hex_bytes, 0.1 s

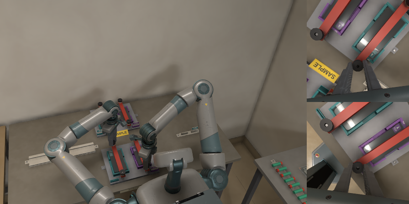R 29 1303 994, 1 100 0, 41 0 91, 29. L -172 1302 1153, 0 100 0, -40 0 -92, 29. Base. Camera 1379, 3 65 76, 100 -5 0

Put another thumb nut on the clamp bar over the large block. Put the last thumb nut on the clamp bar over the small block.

7FE80A8018047FAA97FFF8008008007FE7FDA99FFF800800800
